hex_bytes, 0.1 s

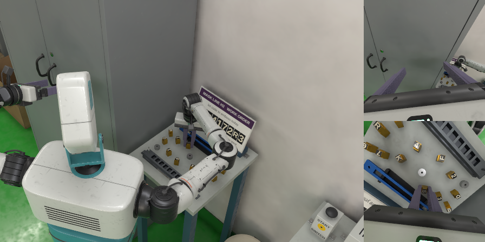R 99 1377 1196, 0 100 0, -98 0 19, 19. L -405 1001 1134, 57 37 73, 81 -34 -47, 128. Base. Camera 1405, 4 72 70, 100 -5 0

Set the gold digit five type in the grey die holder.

8008017D1800800800FF8800800800800800800000800800800
